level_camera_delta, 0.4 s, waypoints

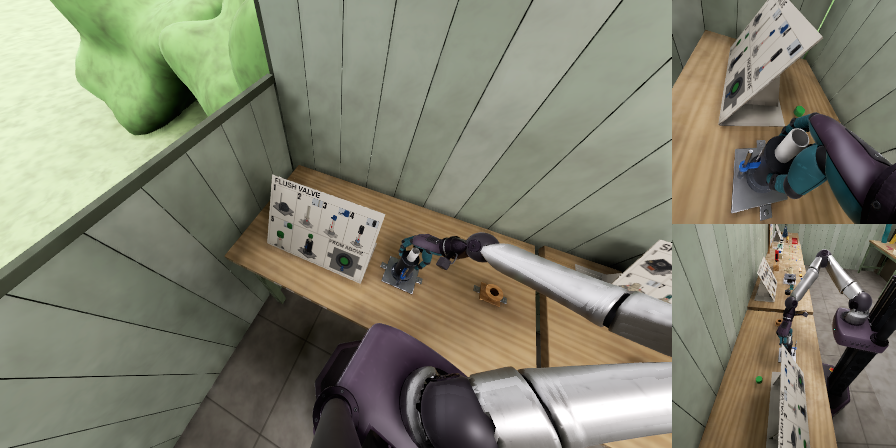R 255 709 320, -20 97 -14, -58 0 82, 50, tips 17 14 124, 25 79 125, 7 79 124, -10 43 56, -22 42 51. Base. Camera 837, 0 84 55, 100 0 0

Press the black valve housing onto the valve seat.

R500496498500500500485t502540488i497480495m499481495r500500500l501499501 B500500500
